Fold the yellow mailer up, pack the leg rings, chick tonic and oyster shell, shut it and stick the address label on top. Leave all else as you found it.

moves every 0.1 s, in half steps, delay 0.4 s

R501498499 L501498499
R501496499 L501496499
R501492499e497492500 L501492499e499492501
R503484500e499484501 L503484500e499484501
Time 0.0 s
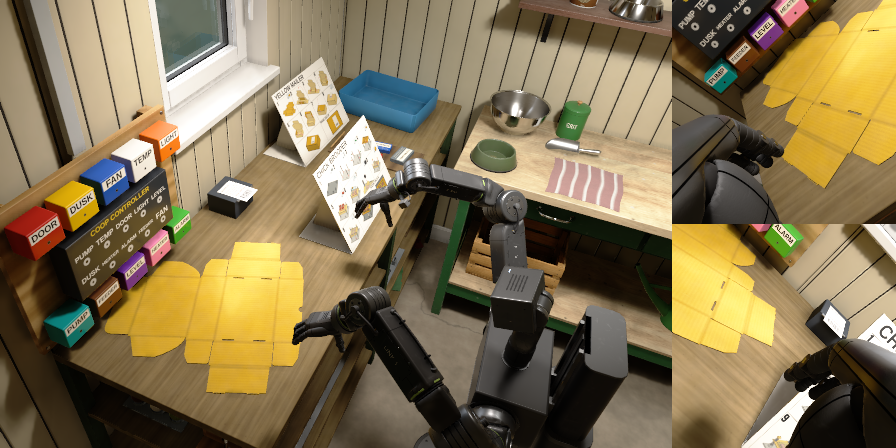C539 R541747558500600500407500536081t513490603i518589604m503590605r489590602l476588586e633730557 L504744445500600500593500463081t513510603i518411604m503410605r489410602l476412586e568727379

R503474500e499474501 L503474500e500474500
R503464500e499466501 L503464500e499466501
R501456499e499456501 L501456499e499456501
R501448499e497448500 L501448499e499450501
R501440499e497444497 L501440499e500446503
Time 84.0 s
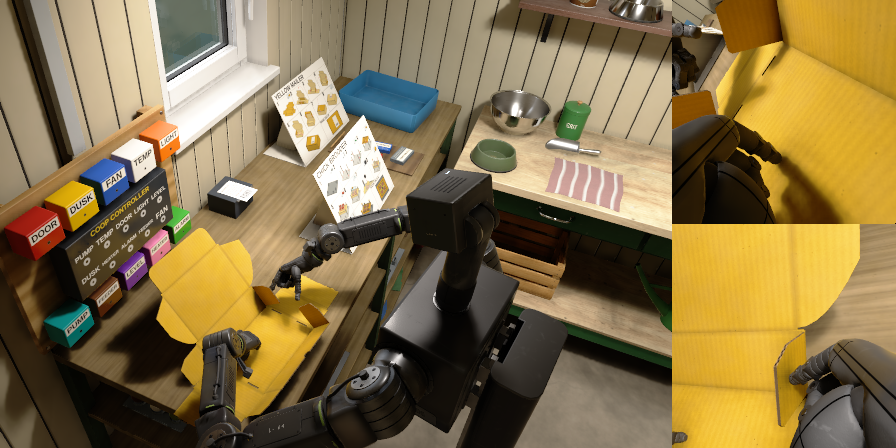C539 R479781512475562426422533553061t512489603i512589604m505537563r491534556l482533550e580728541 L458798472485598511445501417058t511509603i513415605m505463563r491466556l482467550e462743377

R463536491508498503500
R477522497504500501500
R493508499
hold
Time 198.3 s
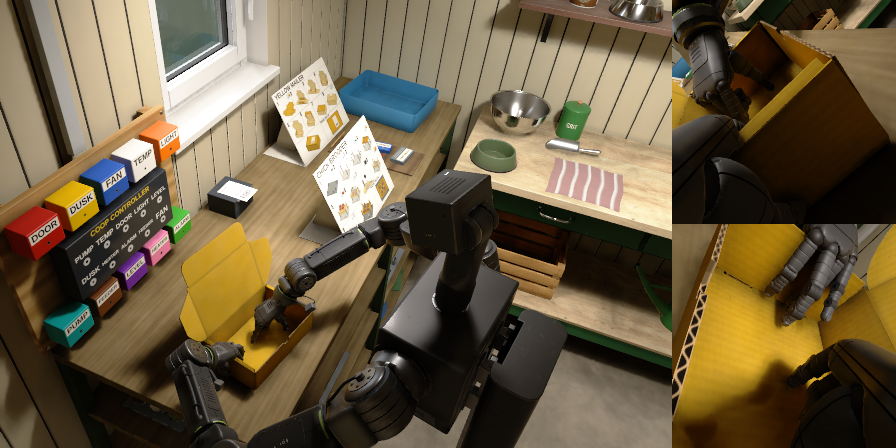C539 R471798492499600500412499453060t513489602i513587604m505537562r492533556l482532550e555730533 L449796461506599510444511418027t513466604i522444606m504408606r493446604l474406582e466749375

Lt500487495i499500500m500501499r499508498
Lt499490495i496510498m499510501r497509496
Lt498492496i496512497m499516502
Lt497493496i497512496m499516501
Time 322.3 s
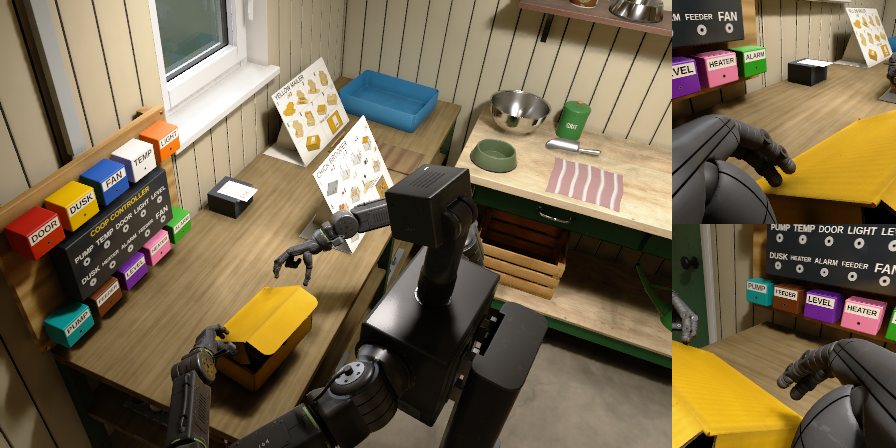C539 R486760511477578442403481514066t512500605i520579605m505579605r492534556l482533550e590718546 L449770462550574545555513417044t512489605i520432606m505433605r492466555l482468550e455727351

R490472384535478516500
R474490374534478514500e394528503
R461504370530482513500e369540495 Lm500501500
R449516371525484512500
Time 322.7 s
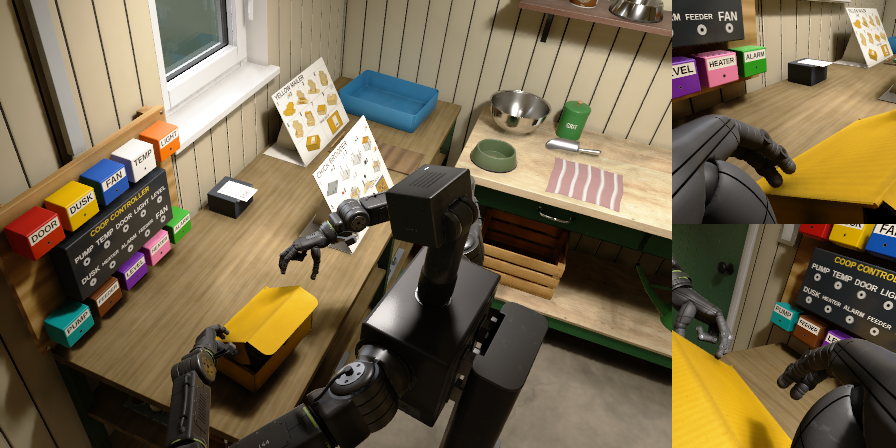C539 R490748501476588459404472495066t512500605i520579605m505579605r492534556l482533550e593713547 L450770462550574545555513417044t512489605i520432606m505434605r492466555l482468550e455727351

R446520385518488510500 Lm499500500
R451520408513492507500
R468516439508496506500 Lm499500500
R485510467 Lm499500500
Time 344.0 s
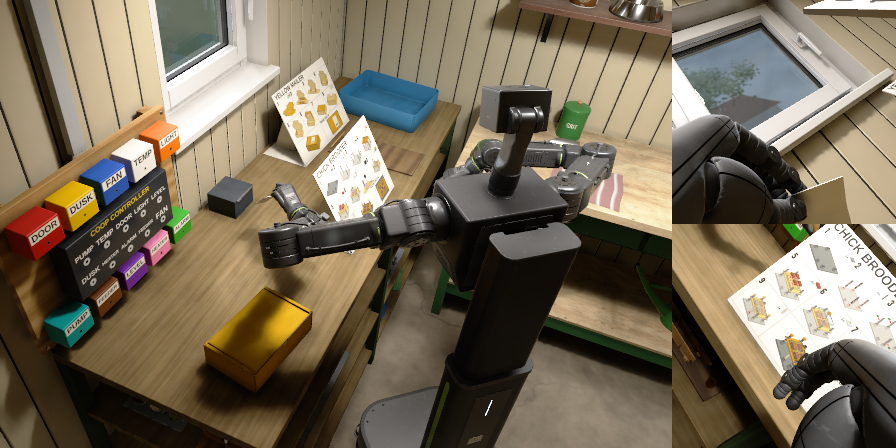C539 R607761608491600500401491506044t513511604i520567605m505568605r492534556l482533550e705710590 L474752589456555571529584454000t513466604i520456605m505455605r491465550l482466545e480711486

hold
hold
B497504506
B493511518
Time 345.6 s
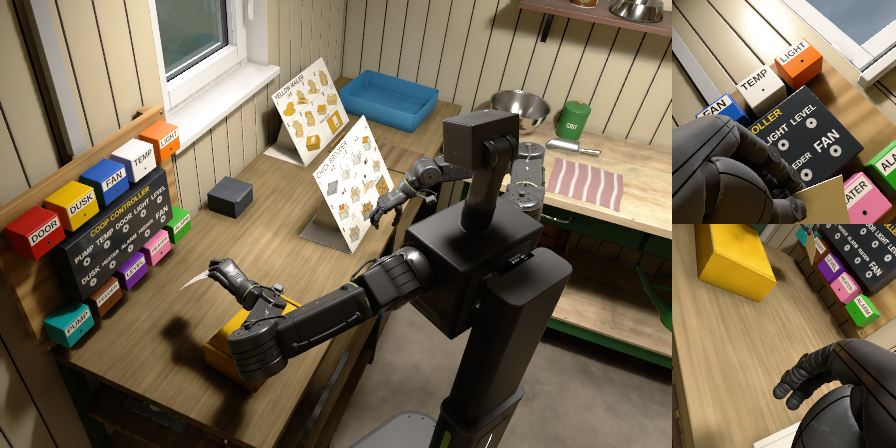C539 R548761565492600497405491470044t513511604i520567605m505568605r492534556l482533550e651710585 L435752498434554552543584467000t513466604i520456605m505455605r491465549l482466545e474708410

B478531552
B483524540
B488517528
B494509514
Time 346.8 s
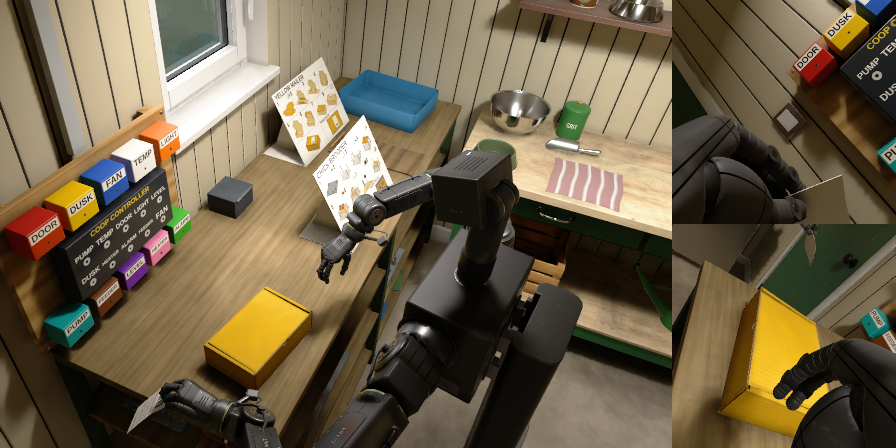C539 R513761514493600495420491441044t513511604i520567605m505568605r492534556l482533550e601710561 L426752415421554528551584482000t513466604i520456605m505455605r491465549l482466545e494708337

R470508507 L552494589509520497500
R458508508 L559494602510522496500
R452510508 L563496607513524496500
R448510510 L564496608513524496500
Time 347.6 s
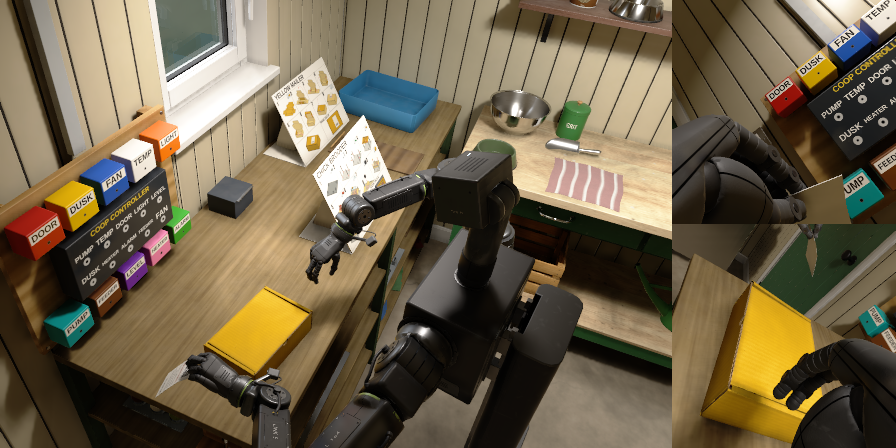C539 R505763515493600495420492441044t513511604i520567605m505568605r492534556l482533550e594711561 L438751434428554543551584480000t513466604i520456605m505455605r491465549l482466545e491717341

R448510510 L563494609511524497500
R446510508 L563494609510526496500
R446510511 L563496607511526494500
R450508510 L563496607511526494500
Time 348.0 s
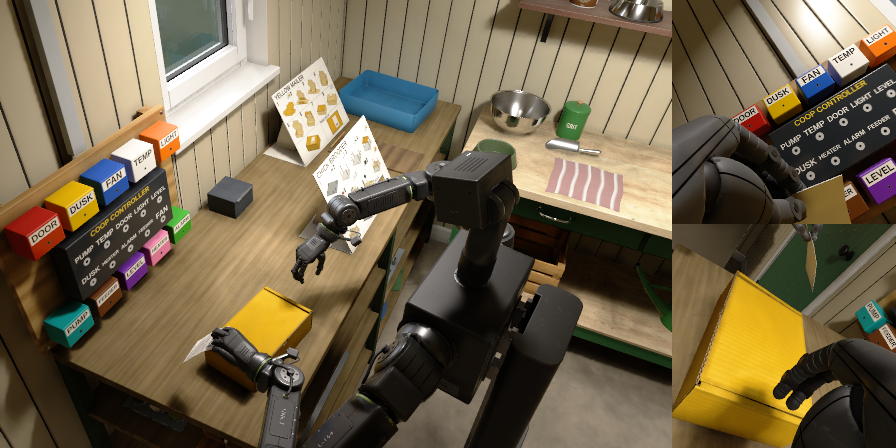C539 R495765517494600495420492441044t513511604i520567605m505568605r492534556l482533550e586713560 L449751453436552557550584479000t513466604i520456605m505455605r491465549l482466545e488729348

R456508507e458504486 L561496602513524496500e491550582
R467506504501498501500 L553496588510520496500
R480504503 L541496567507516499500
R490500501 L524498538504510499500
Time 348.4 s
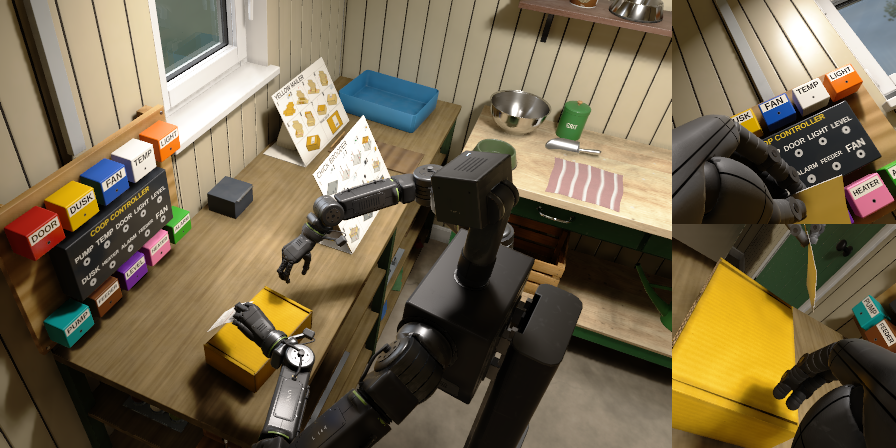C539 R486767518493600495420492441044t513511604i520567605m505568605r492534556l482533550e578715558 L459750472447550568549584477000t513466604i520456605m505455605r491465549l482466545e485740360

hold
hold
L501498499
hold
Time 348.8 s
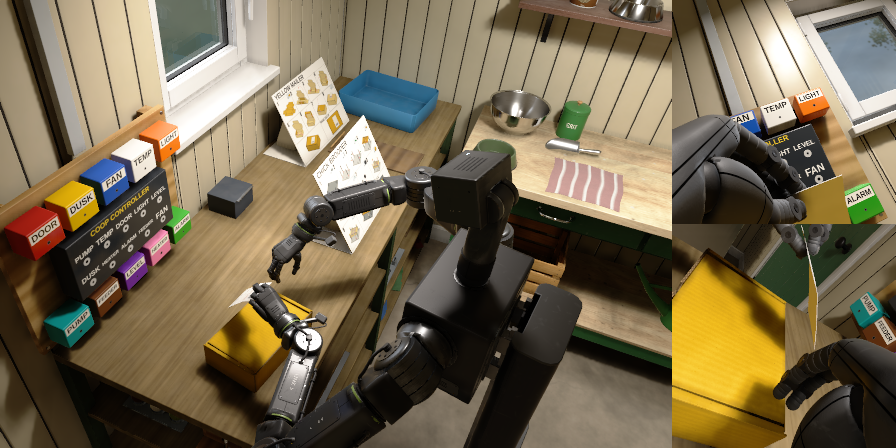C539 R480768520493600495420492440044t513511604i520567605m505568605r492534556l482533550e572716555 L468750487456547577548584476000t513466604i520456605m505455605r491465549l482466545e484747373

hold
L501508499499500499500
L501518499
L501534499496500496500
L504544499496500493500t500495498i500502500
L507550496494500491500
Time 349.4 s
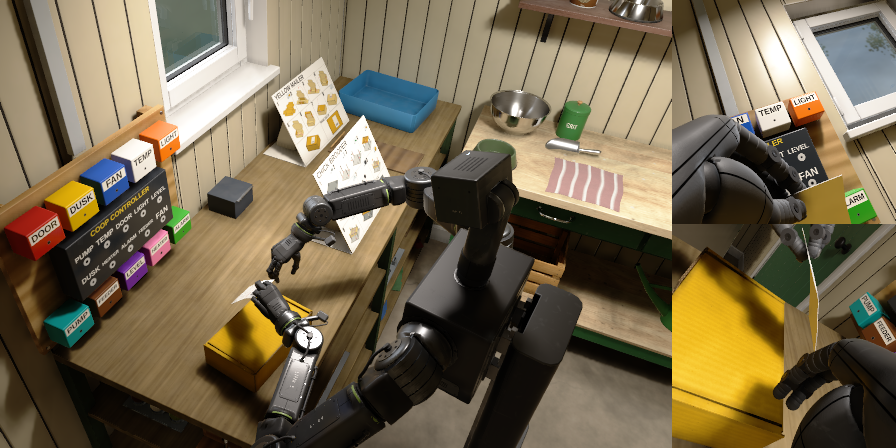C539 R480768520493600495420492440044t513511604i520567605m505568605r492534556l482533550e572716555 L468749488457546577548584476000t513466604i520456605m505455605r491465549l482466545e484748374

L513550493494500491500e509508497
L520548486493500490500
R501500496 L526546483492500489500
R492502483501496501500 L528544480492500489500
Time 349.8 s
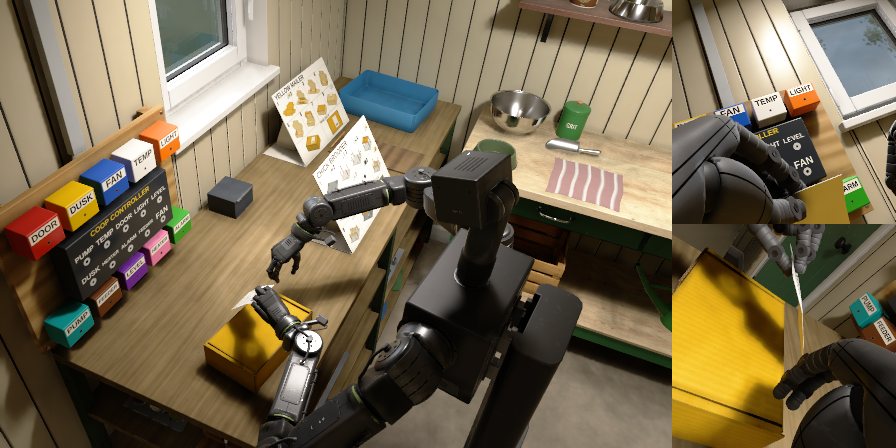C539 R480768520493600495420492440044t513511604i520567605m505568605r492534556l482533550e572716555 L468755488458549576551582475000t513465604i520456606m505455605r491465549l482466545e485750374

R479504464506492503500 L530544479492500489500
R458508437513486504500 L528546480494500489500
R441512418517480506500 L526546483494500489500
R430514400520476506500e400498441 L520544486493500490500
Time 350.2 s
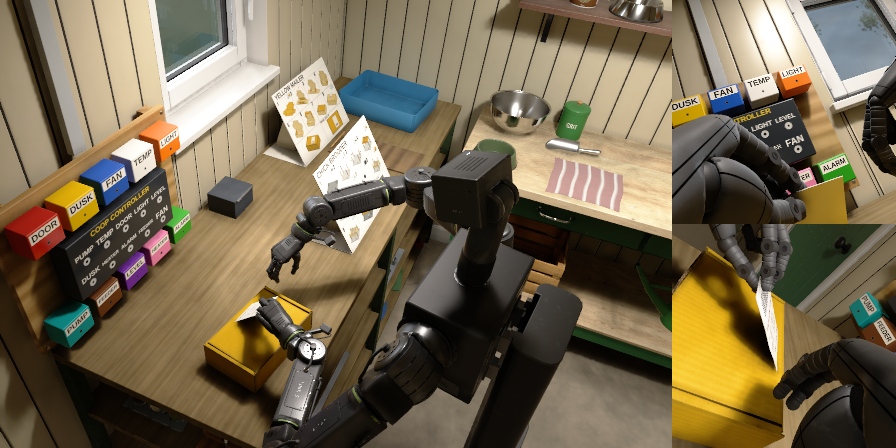C539 R480768519493600495420492440044t513511604i520567605m505568605r492534556l482533550e572716555 L471764486461554574555578471000t513466604i521456606m505455605r491465549l482466545e487751373

R430514398521474507500 L516538487493500490500
R437516408518478507500 L510524493
R451518425514482506500
R471522453510488504500 L504502499
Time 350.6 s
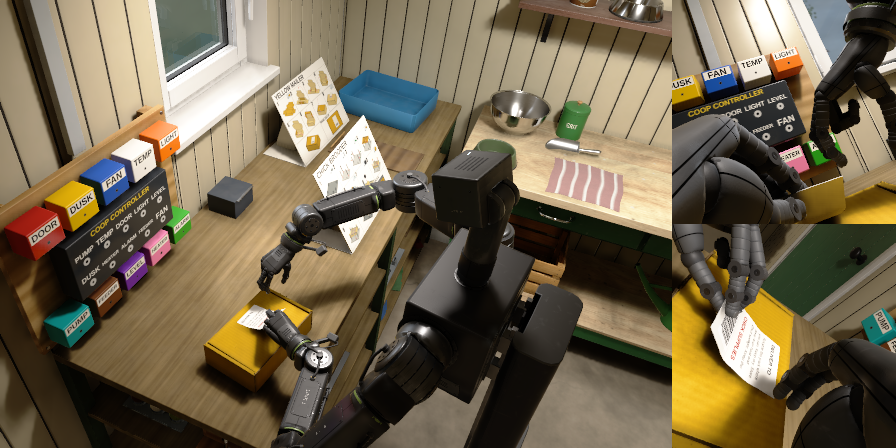C539 R472770509491600501426494433044t513511604i520567605m505568605r492534556l482533550e563716551 L476772483465560572560573469000t513466604i521456606m505455605r491465549l482466545e490753371

R489526477
R500530494
R503530500
R503524500
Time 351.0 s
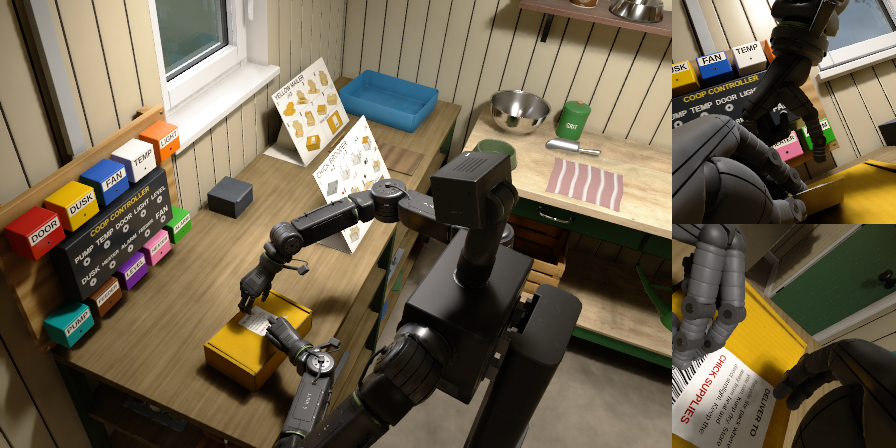C539 R461773495487599510435499424044t513511604i520567605m505568605r492534556l482533550e548717540 L477776482467563571563570467000t513466604i520456606m505455605r491465549l482466545e491754370

R503518500
R503510500
hold
Ri501502501
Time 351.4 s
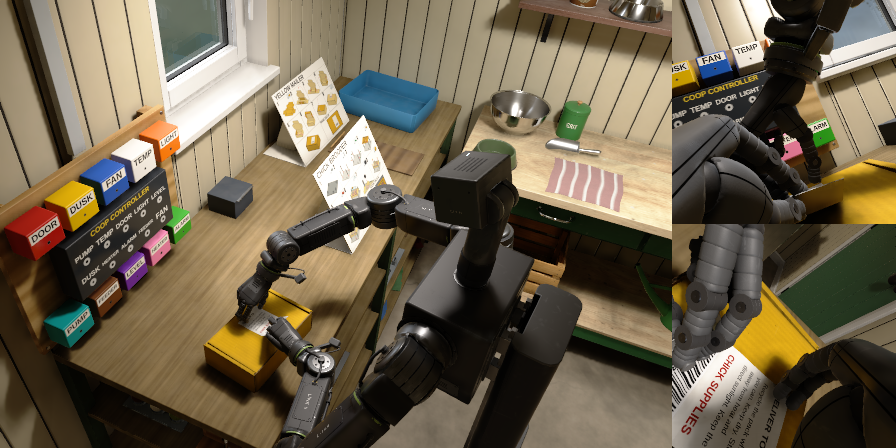C539 R460778493486598511437500423044t513511604i520567605m505568605r492534556l482533550e546719537 L478776482467563571563570467000t513466604i520456606m505455605r491465549l482466545e491754370

hold
hold
Lt501498499i499501499m500502499
Ri502503501 Lt501500500i500501500m500501500
Lt500501500i500499500m500499500
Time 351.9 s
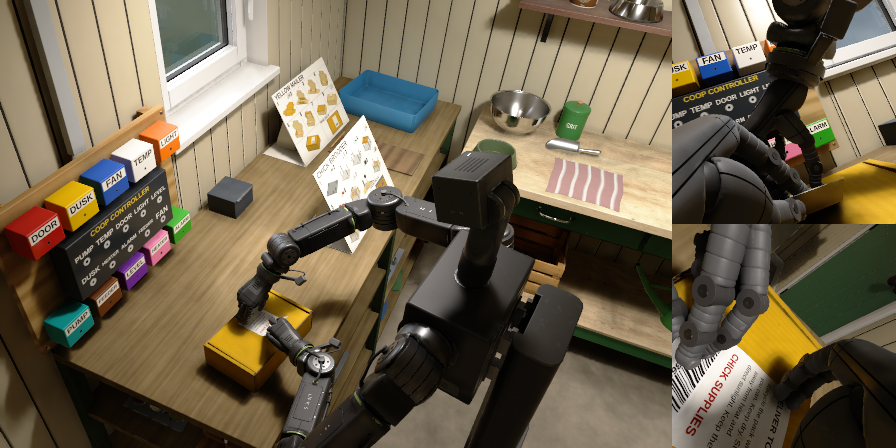C539 R460779493486598511437499423043t513511604i519566605m505568605r492534556l482533550e546721537 L478776482467563571563570467000t512466604i520456606m505455605r491465549l482466545e491754370

Lt500502500i500498500m500498500
Lt500502500i500497500m500497500
Ri502504500 Lt500503500i500496500m500496500
Lt501508500i500491500m500493500r500500502l500500501
Lt501509500r500501504l500500502
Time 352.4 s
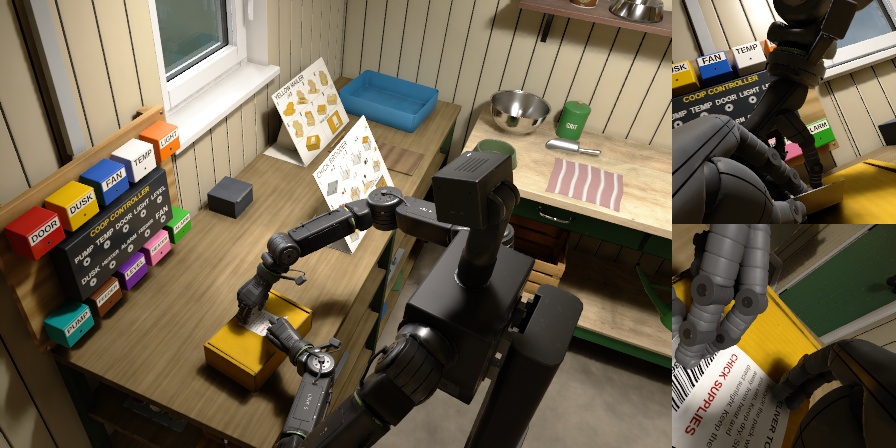C539 R460779493485598510437499423043t513511604i520566605m505568605r492534556l482533550e546721537 L478776482467563571563570467000t512467604i520456606m506455605r491465549l482466545e491754370

Ri502504501 Lt501508500l500500503
Lt502506500i500498500r500501504
L506498497r500500502
Ri501504501 L510496493r500500502l500500501e496494499
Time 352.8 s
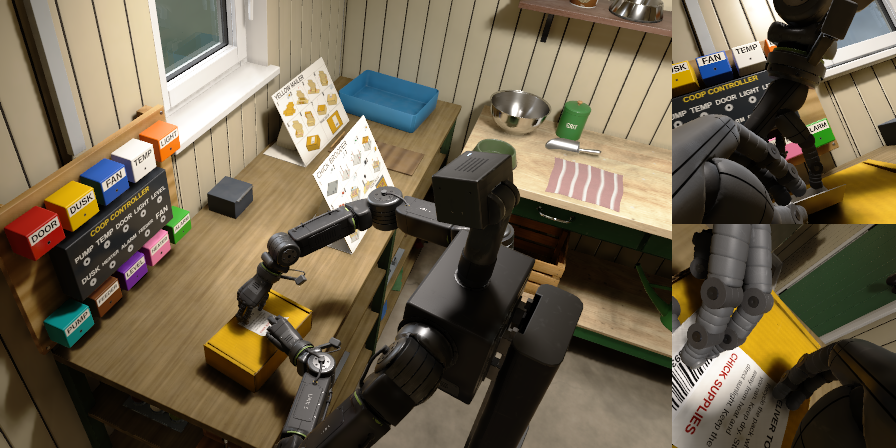C539 R460779493485598510437499423044t513511604i520567605m505568605r492534556l482533550e546721537 L478776482467563571563570467008t512471604i520452606m506450605r492465550l482466545e491754370

L517494489t503502500
L523492483t501499500
Ri501505500 L521490479t500496500
L512486469l500501501
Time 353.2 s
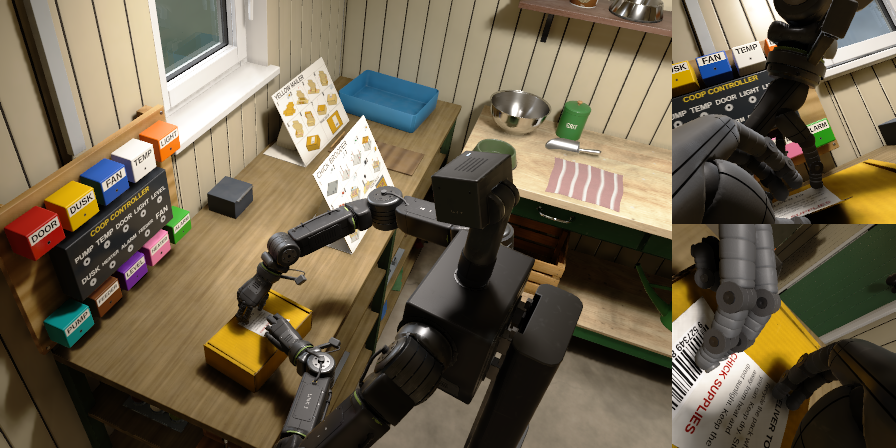C539 R460778493485598510437499423044t513511604i520567605m505568605r492534556l482533550e546721537 L477776482467563571563570467019t511478604i520446605m506446605r492466554l482466548e491754370

R504504499 L495480458t499497500
R509490494 L476472447
R518484487 L455468443499500499500l501500501
R534480478e511478517 L435466446497500494500
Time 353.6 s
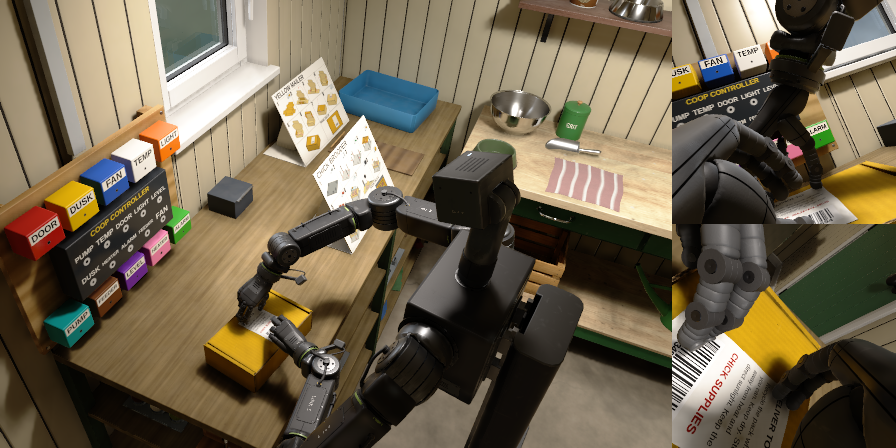C539 R461778493485598510437499423044t513511604i520567606m505568605r492534556l482533550e546721537 L481775480467563571563570467020t513478604i520446605m506446605r492466555l482466549e491753369

R544488473i500497500e511480517 L421466451496500493500
R543500475i499496500 L414466456494500491500
R533512482 L410466457493500490500
R518522490 L408466458493500490500
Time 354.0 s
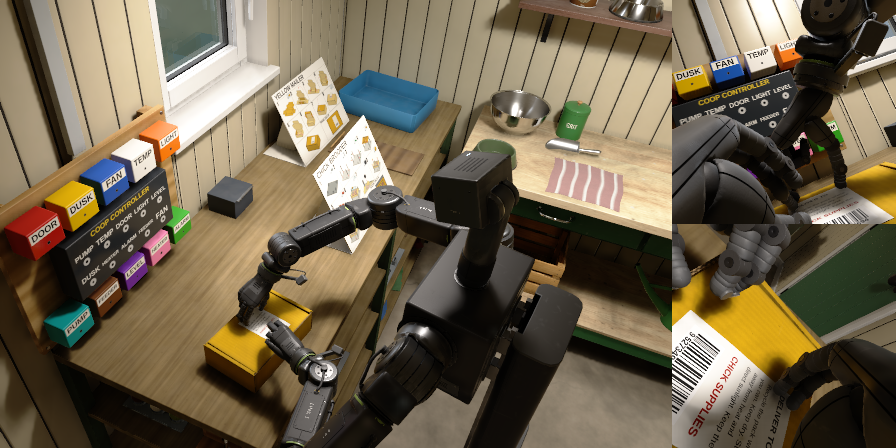C539 R461778493486598511437500423046t513511604i521571606m505568605r492534556l482533550e547720538 L478771472467563570563570466017t513475604i520446605m506446605r492466555l482467550e490747360

R514514494 L418470463494500491500
R517492492 L437476470494500494500
R528480483 L462484481
R540480475 L483490491
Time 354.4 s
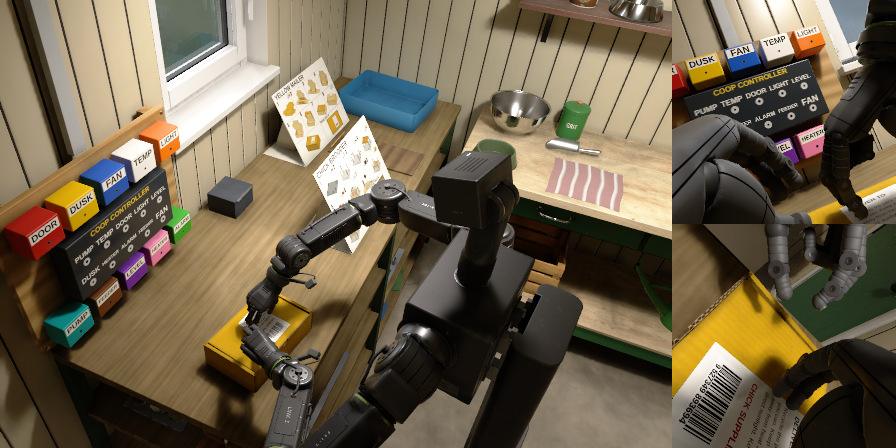C539 R468777488486598512437500423045t513511604i520568606m505568605r492534556l482533550e549717540 L463766464471567569566566464017t513475604i520446605m506446605r492466556l482467550e488734352

R543494475 L497496497
R537508480
R526516486
R513522493
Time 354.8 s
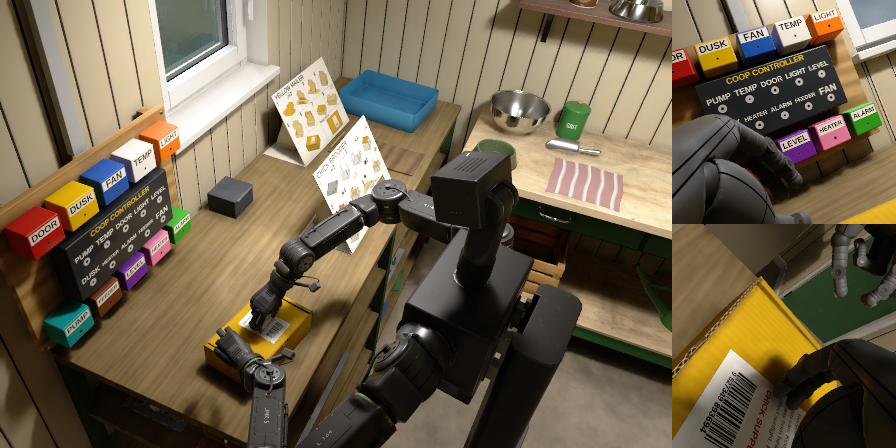C539 R470777487486598511437500423044t513511604i520568606m505568605r492534556l482533550e550718541 L451762458474570566569562462017t513475604i520446605m506446605r492466556l482467550e487726348

R506506497
R504474501
R510450516496506499500
R518440538492514497500e531468531
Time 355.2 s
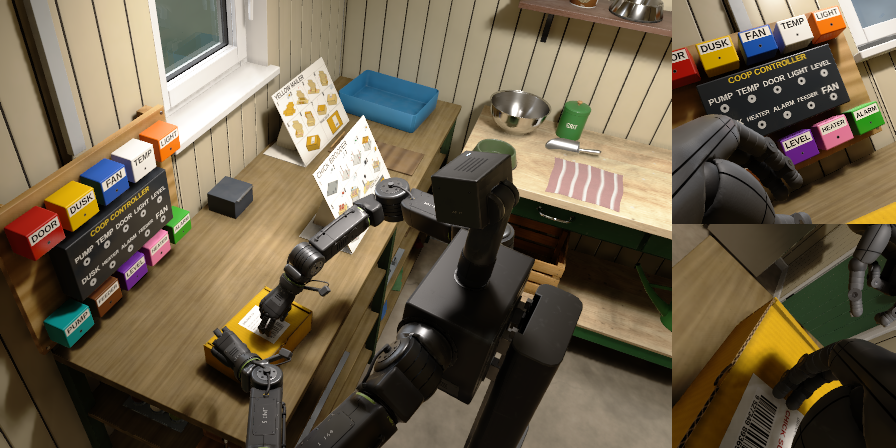C539 R476778483486598512437500423044t513511604i520568606m505568605r492534556l482533550e552718543 L451762458474570566569561462017t513475604i520446605m506446605r492466556l482467550e487725348

R529448567487524496500e555472544 Le494494503
R539458588483532494500e573478551
R545464602479538493500
R546466606479540493500
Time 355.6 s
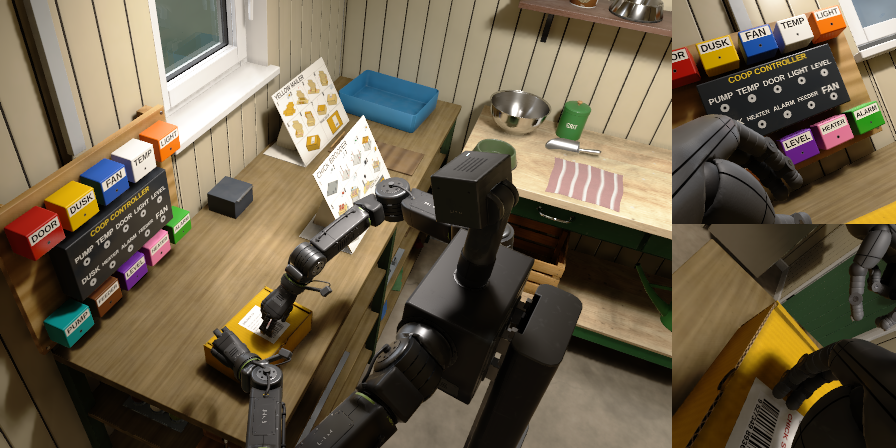C539 R477775483486598511436500423044t513511604i520568606m505568605r492534556l482533550e552717544 L450762458474570566569561462017t513475604i520446605m506446605r492466556l482467550e487725348

R547468608479540493500
R547468608479540493500
R542472596480536494500
R535476578484528496500
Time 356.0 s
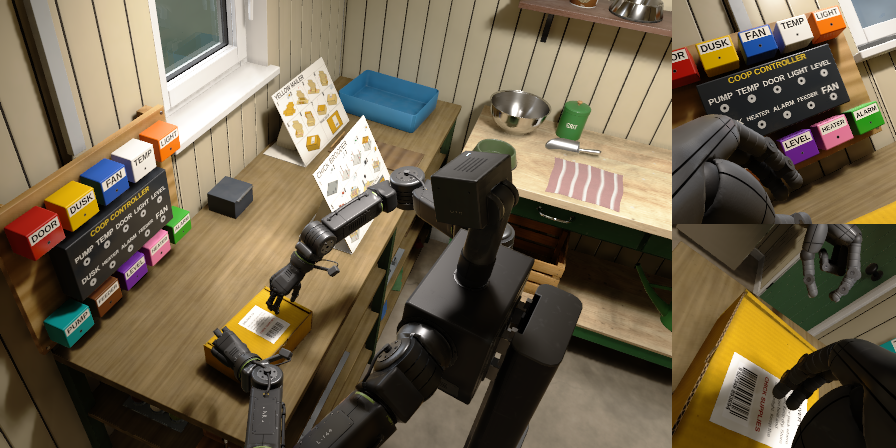C539 R482768496490599504424495435044t513511604i520568606m505568605r492534556l482533550e564713552 L451762458474570566569562462017t513475604i520446605m506446605r492466556l482467550e486724348

R524484553490520496500
hold
R507496510
hold
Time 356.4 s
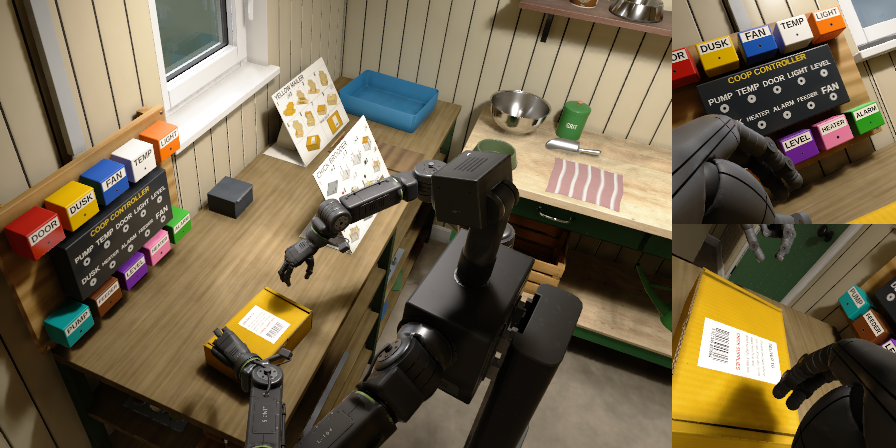C539 R490762514494600493411492455044t513511604i520568606m505568605r492534556l482533550e580712559 L451762458474570566569562462017t513475604i520446605m506446605r492466556l482467550e486724348

hold
hold
R506494497t500494500i500506500m500506500 L504490493t500506500i500494500m500494500
R511486492t500489500i500511500m500511500e506486503 L504480484t500511500i500488500m500488500
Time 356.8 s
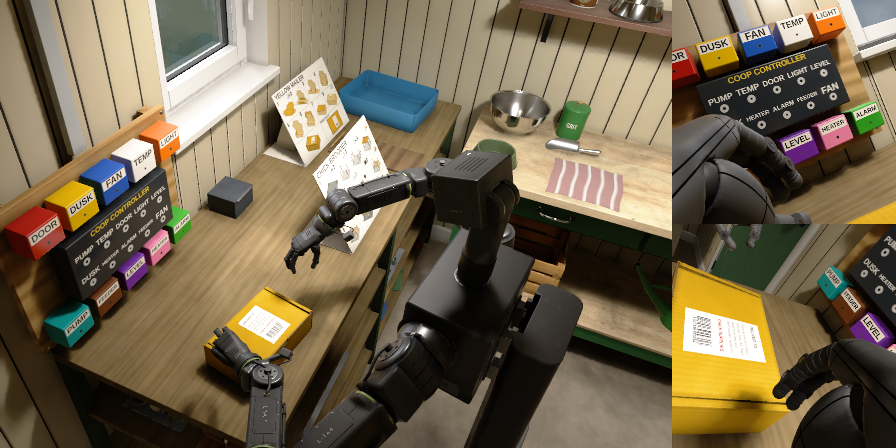C539 R492760520495599489407491463044t513511604i520568606m505568605r492534556l482533550e585711560 L451762458474570566569561462017t513475604i520446605m506446605r492466556l482467550e486724348

R521474485 L503460469t500516500i500484500m500484500
R531462480 L503444458t500518500i500483500m500482500
R537454478 L505432448t500515500i500486500m500486500
R538450476 L507432448
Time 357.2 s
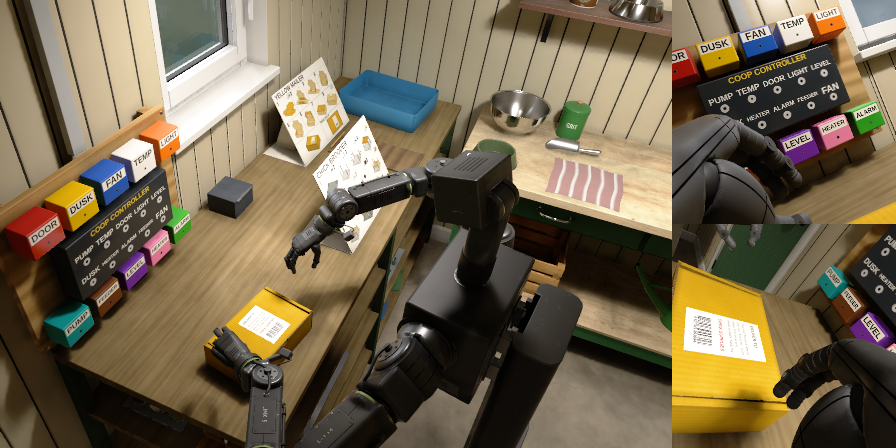C539 R493760520495599489407491463050t513508605i520571606m505571605r492534556l482533550e586711560 L451761458474570566569561462022t512478604i520443606m506443605r492466556l482467550e486724348

R531460480 L506444458
R523472486 L504460470
R511484492 L502478484
hold
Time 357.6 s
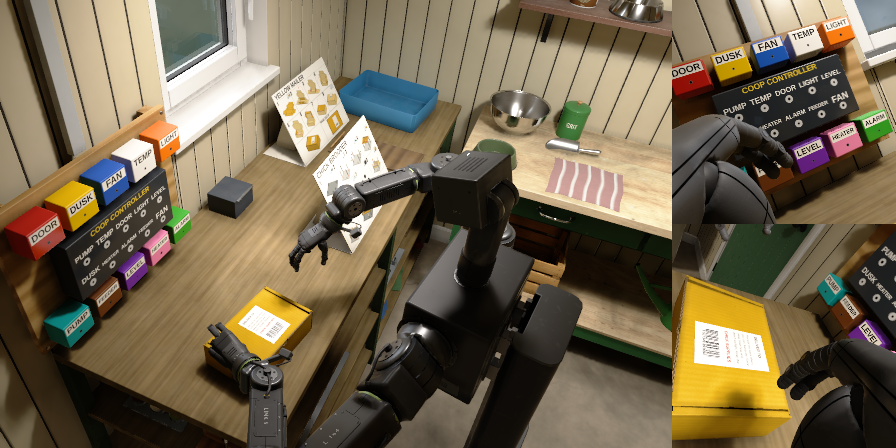C539 R497754517495599489407491463066t513500604i520579606m505578605r492534556l482533550e589708561 L451752450474570566569561462061t512497605i520424606m506424605r492466556l482467550e489716342

L501496499
R503500500
hold
hold
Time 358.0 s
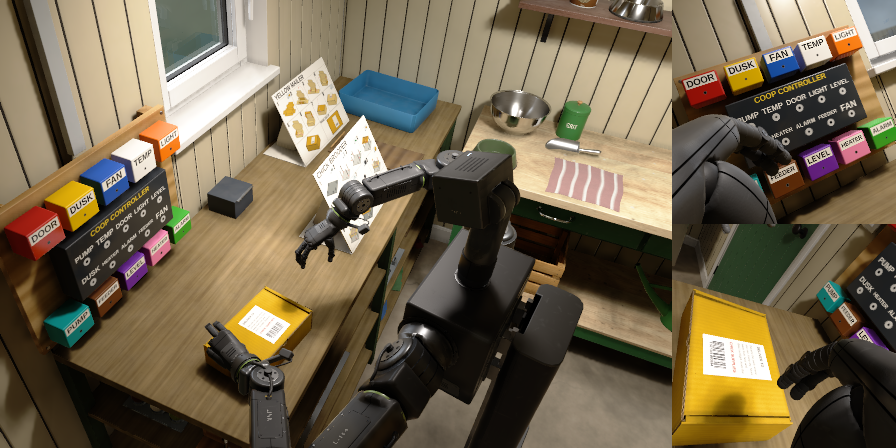C539 R501749515495599489407491464066t513500604i520579606m505578605r492534556l482533550e591705561 L451746446474570566569561462066t512500604i520422606m506422605r492466556l482467550e493707338

hold
hold
hold
hold
hold
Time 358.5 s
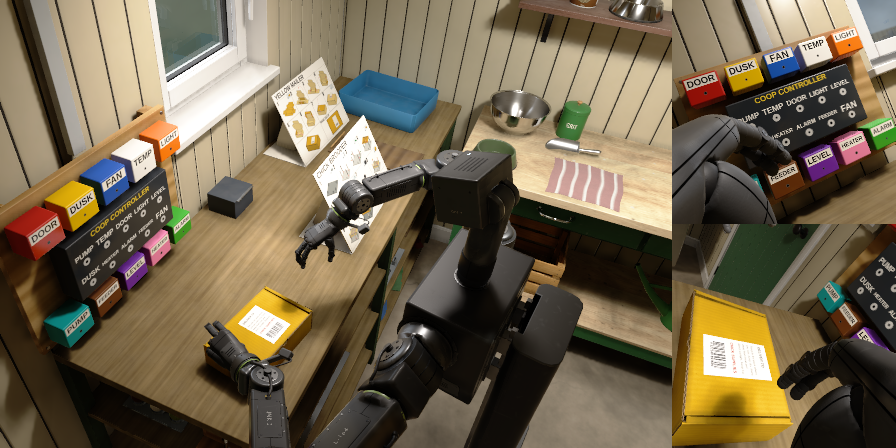C539 R501749515495599489407492463066t513500604i520579606m505578605r492534556l482533550e591705561 L451745446474570566569562462066t512500604i520422606m506422605r492466556l482467550e493707337

hold
hold
hold
hold
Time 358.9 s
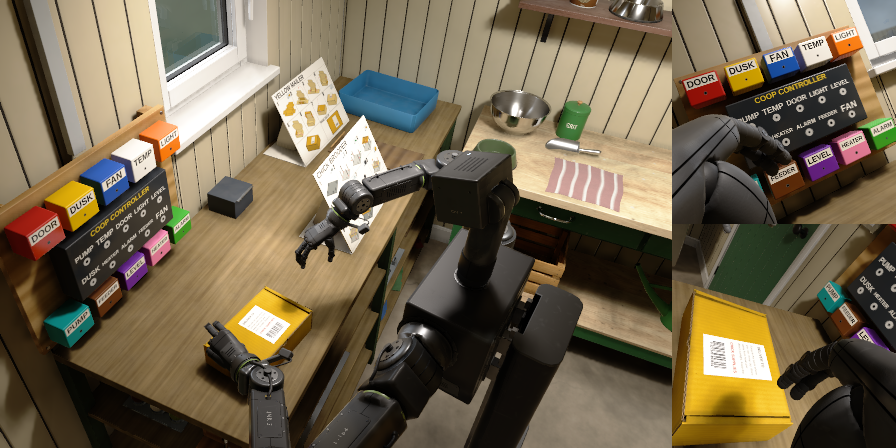C539 R501749515495599489407492463066t513500604i520579606m505578605r492534556l482533550e591705561 L451745446474570566569561462066t512500604i520422606m506422605r492466556l482467550e493707337

hold
hold
hold
hold
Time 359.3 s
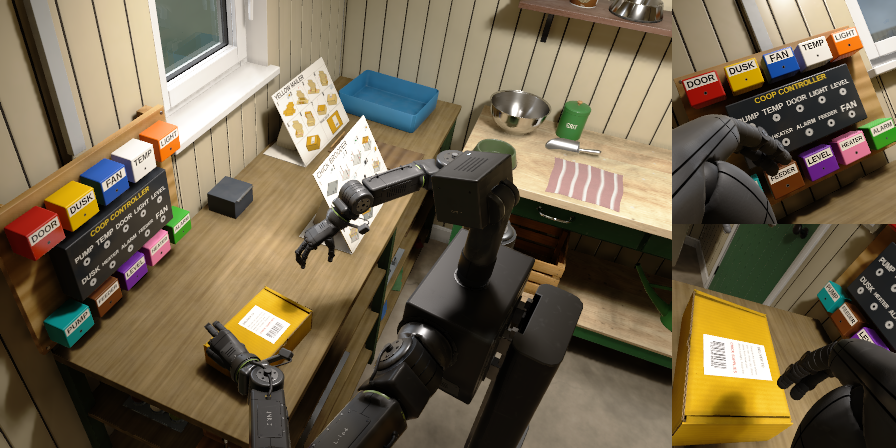C539 R501749515495599489407492463066t513500604i520579606m505578605r492534556l482533550e591705561 L451745446474570566569562462066t512500604i520422606m506422605r492466556l482467550e493707337

done
